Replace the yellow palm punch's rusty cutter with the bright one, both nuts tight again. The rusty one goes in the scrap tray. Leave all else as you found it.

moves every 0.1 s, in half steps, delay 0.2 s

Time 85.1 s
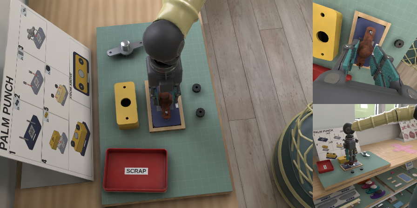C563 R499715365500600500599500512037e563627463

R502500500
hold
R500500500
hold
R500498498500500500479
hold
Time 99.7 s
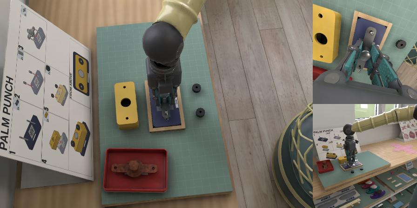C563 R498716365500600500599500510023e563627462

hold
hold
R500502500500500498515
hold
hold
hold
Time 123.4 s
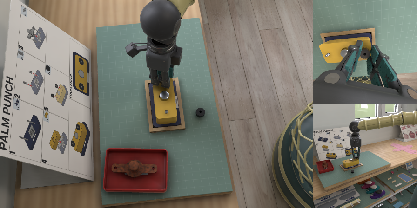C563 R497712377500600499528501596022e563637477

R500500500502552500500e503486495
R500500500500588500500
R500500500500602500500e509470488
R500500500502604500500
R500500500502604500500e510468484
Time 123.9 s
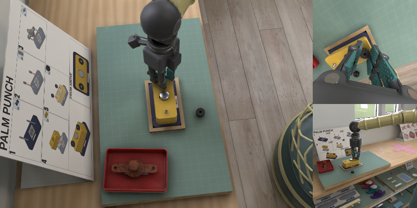C563 R497712377500600499575500566022e565633475

R500500500500606500500
R500500500500606498500e511466480
R500500500502604498500e509468477
R500500498502604498500
R500500498500608500500e514460472
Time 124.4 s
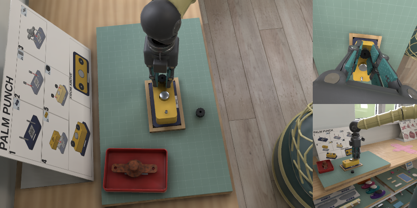C563 R497712377500600499598500482022e567625472

R500500500502610500500
R500500500502610498500e515460468
R500500500502610500500
R500500500500610500500e518458463
R500500500500610500500
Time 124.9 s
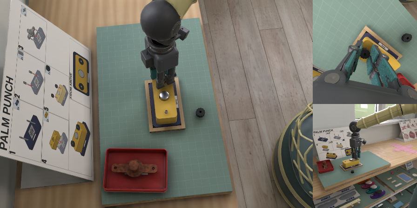C563 R497712377500600500534500406022e571615464

R500500500502608498500e518460455
R500500498502608498500
R500500500502610500500e522460445
R500500500502610500500
R500500500502610498500e524464438
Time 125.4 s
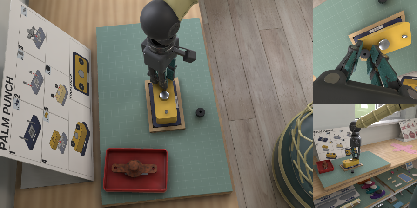C563 R497712377500600499436500423022e576603452

R500500500502610498500
R500500500502608498500e526468430
R500500500502608500500
R500500500502610498500e527476424
R500500500502610498500e525482424
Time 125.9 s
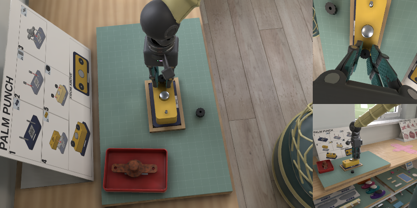C563 R497712377500600499401500517022e583593436

R502500500502606498500
R500500500502570500500e518490447
R500500500502528500500
hold
hold
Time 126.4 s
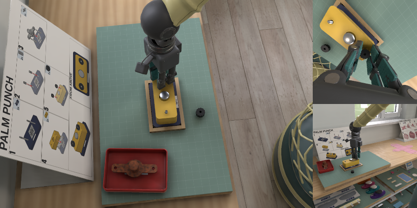C563 R497712377500600499448501585022e589588417

R500498500502498500510
R500500500502498500506
hold
hold
R500498500500482500500
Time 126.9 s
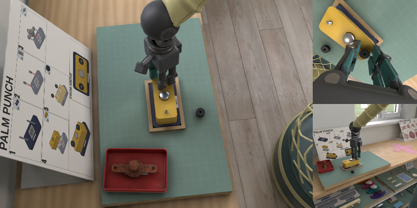C563 R497712377500600500448500585028e589588416

R502498500500440500500e483508548
R502500500500406500500
R500502500498392500500e473520578
R500500498498390500500
R500500500500390500500e472528574
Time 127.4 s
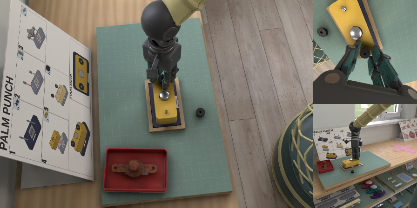C563 R497712377500600500408500539028e585591429

R500500500500392500500
R500500500498392500500e473536568
R500500498498390500500
R500500500500390500500e475542560
R500500500500392500500
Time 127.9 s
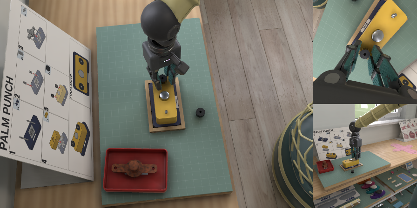C563 R497712377500600500414500448028e579597444

R500500500498392500500e476544552
R500500498498390500500
R500500500500390500500e480544545
R500500500500392500500
R500502500500392500500e482544537
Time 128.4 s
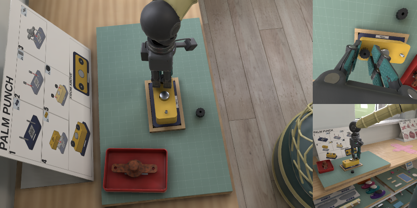C563 R497712377500600500513500401028e572611461

R500500498500390502500
R500500500498390500500e485540530
R502500498500392500500e486542528
R500502500500394500500
R500500498500396500500e487536520
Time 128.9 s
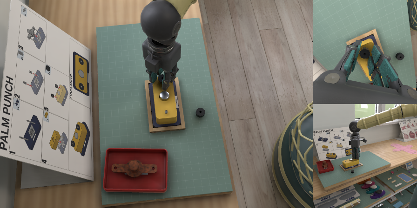C563 R497712377500600500588500452028e568620468

R500498498500396500500
R500500500498396500500e489536520
R500502500500396500500
R500502500500396500500e491534514
R500498498500396500500
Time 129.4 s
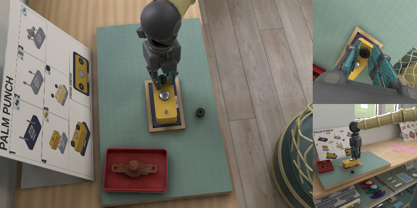C563 R497712377500600500588500548028e565630474

R500500500500400500500e491532512
R502500498500436500500
R500502498500478500500
R500498500500496500500
R500498500500500500490
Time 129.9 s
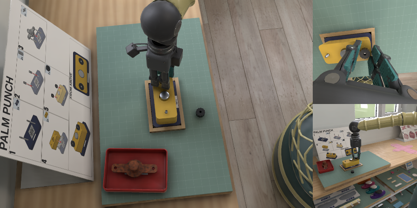C563 R497712377500600500529500596028e563638477

hold
hold
hold
R500500500500506500500
R500500500500540500500
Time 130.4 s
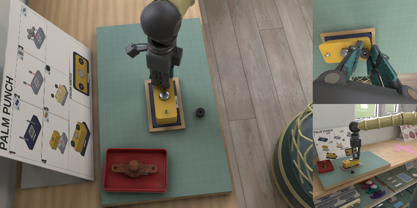C563 R497712377500600500528500596021e563638477

R500500500500580500500e506478493
R500500498500600500500
R500500498500604500500e509470488
R500500498500604500500
R500500498500604500500e509470486
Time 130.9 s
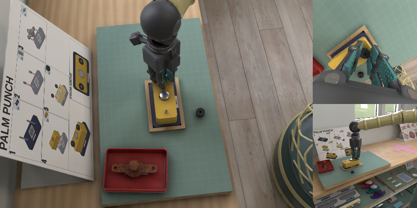C563 R497712377500600500578500563021e564633475

R500500498502604500500
R500500498502604500500e511466480
R500500498500606500500
R500500500500608500500e513464476
R500500500500608498500
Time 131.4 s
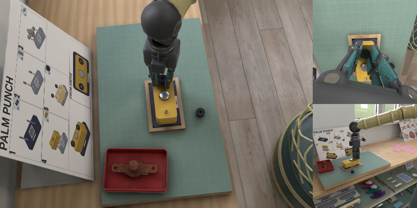C563 R497712377500600499591500459021e568622470

R500500498500608498500e513460468
R500500498502610498500e514460466
R500500498502610500500
R500500498502610500500e519458459
R500500498502610500500
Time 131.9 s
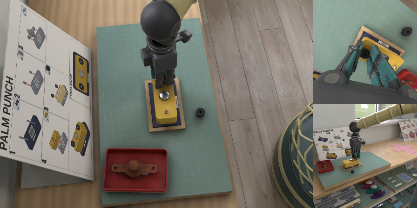C563 R497712377500600499510499401021e572611461

R500500500502610500500e520458453
R500500500502608498500
R500500500500608498500
R500500498502610498500e523462440
R500500498502610498500
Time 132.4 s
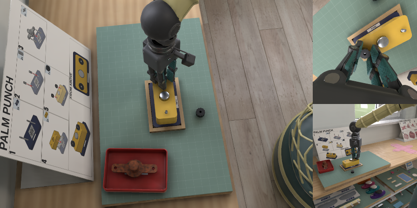C563 R497712377500600499419500441021e578600448

R500500498502610500500e525466432
R500500498502610500500
R500500500502608498500e526474426
R500500500502608498500
R500500500502610498500e526480420
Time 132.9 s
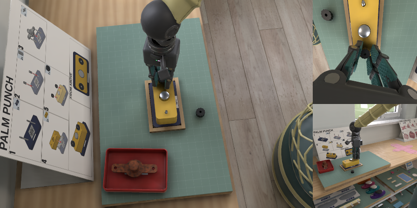C563 R497712377500600499409501541021e585591430

R500500498502584498500
R500500500502538500500
R500500500502510500500
hold
hold
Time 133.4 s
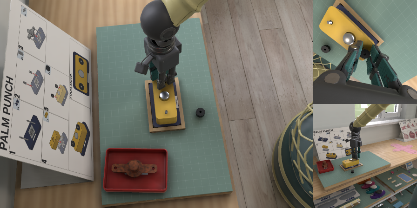C563 R497712377500600499448501585021e589588418

R500500500502498500510
R500500500502498500506
R500500498500500500500
hold
R500498500500474500500
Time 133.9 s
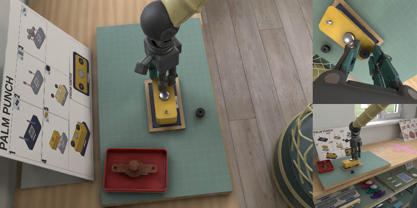C563 R497713377500600500447500585028e589589417

R502500500500430500500e485510552
R500500500500400500500
R500500502500392500500e473522578
R500500500500390500500
R500500500498390500500
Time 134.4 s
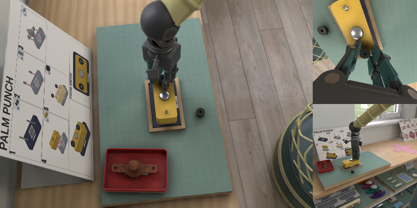C563 R497712377500600500410500545027e586590426

R500500500498392500500e474534572
R500500500498392502500
R500500500498390500500e476538564
R500500498500390500500e475542558
R500502498500390500500
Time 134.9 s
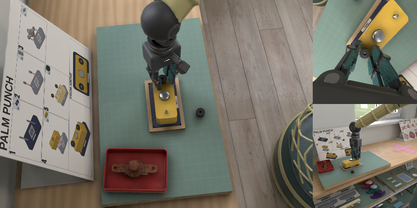C563 R497712377500600500417500445027e579599446

R500500500500392500500e479542549
R500498500500392500500
R500502500500392500500e480544543
R500502498498390500500
R500500500498390500500e484544537
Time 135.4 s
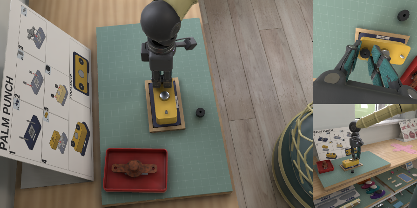C563 R497712377500600500516500401027e571612462

R502500500500392500500
R502500498500392500500e484540527
R500500498500392500500
R500502502500394500500e487540524
R500500500500396500500
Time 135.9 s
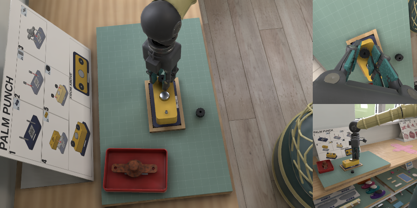C563 R497712377500600500589500455027e568621469

R500500500500396500500e489536520
R500500498500396500500
R500502498498396500500e490534516
R500500500498396500500
R500500500500396500500e493532515
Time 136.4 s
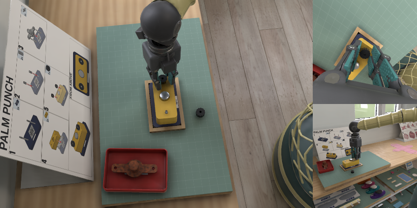C563 R497712377500600500586500551027e565631474

R500500498500406502500
R500500498500444500500
R502498500500482500500
hold
R500500500500500500490
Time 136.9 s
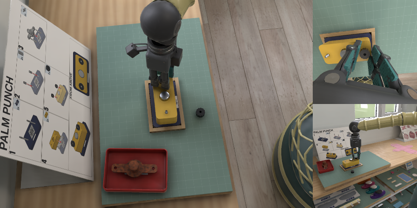C563 R497712377500600500528500596027e563638477

hold
hold
hold
R500500498500510500500
R500500498500548500500e503492497
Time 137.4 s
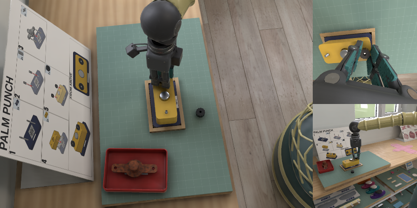C563 R497712377500600500528500596022e563638477

R500500500500586500500
R500500500500602500500e508472490
R500500498502604500500e507472487
R500500498502604500500
R500500498500604500500e510466484
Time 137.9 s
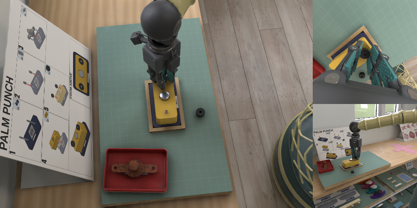C563 R497712377500600499580500560022e564634476

R500500498500606500500
R500500500500606498500e511466480
R500500498500604498500e510470482
R500500498500604500500
R500500498500606500500e512462472
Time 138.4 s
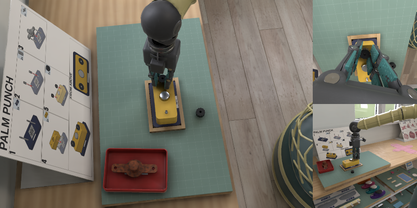C563 R497712377500600500593500465022e567625471

R500500498502608498500
R500500500502608498500e515462468
R500500500502610500500
R500500500502610500500e519458461
R500500500502610500500
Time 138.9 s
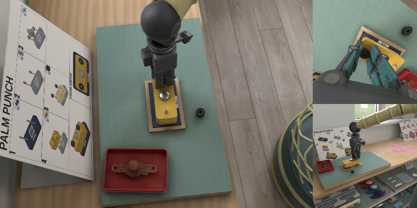C563 R497713377500600499518499402022e571614464

R500500500500610500500e520458453
R500500500502608498500
R500500500502608498500e520460445
R500500500502610498500
R500500500502610498500e524464436
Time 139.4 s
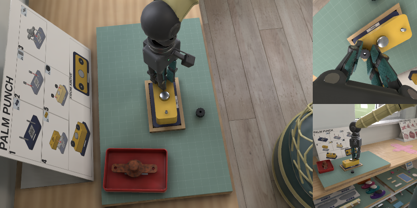C563 R497713377500600499418500443022e577601449

R500500500502610498500
R500500500502610498500e526470430
R502500500502608500500
R502500500504606499500e527476424
R502498500504606499500
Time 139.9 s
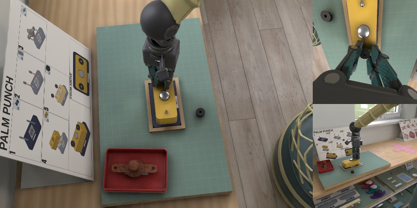C563 R497713377500600499406501534022e583593435

R500498500502582500500
R500498500502538500500
hold
hold
R500498500502500500510
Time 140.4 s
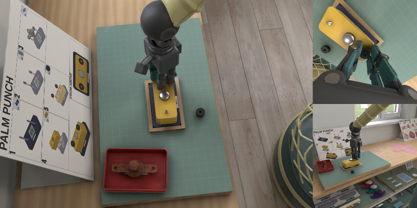C563 R497713377500600499448501585022e589589419

R500498500500500500506
hold
hold
R502500498502492500500
R502500498500452500500
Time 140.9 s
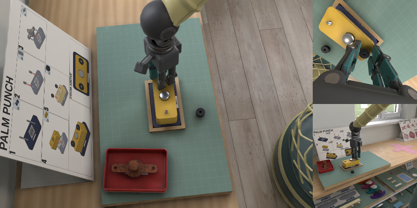C563 R497712377500600499448501585028e589589419

R500500500500412500500
R499502504500394500500e474518574
R500502500500390500500
R500500498498390500500e473528576
R500498498498392500500
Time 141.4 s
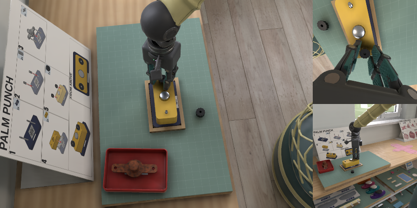C563 R497713377500600500406500535028e585591429

R500500502500392500500e475536568
R500500500500390500500
R500500500498390500500e474540562
R500500498498392500500
R500500500500392500500e478542553
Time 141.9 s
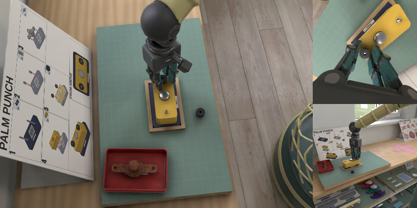C563 R497713377500600500423500436028e578600447

R500500498500390500500
R500500500498390500500e480544545
R500500500498392500500e480544543
R500502500500392500500
R500502498500390500500e483542531
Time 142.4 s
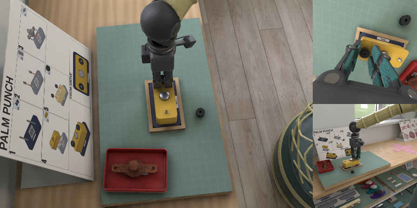C563 R497712377500600500527500404028e571614463

R502500498500390500500
R500500500500392500500e486542528
R500500498498394500500
R500502498498394500500e489538524
R502500500500396502500
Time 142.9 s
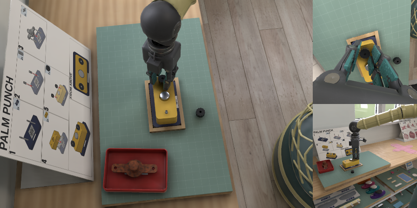C563 R497712377500600500593500464028e567622469

R500500500500396502500e490534518
R500500498500396500500
R500502500500396500500e489536514
R500500500500396500500
R500500500500396500500e491532512
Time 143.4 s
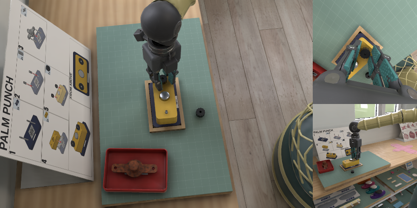C563 R497713377500600500580500559028e565632474

R500500498500424500500
R500500500500466500500
hold
R502498498500500500486
hold
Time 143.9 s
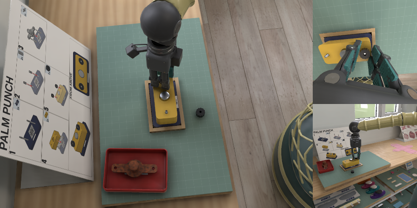C563 R497712377500600500528500596028e563638477

hold
hold
R500500500
R500500500500528500500
R500500500500570500500e505484495
R500500498500596500500
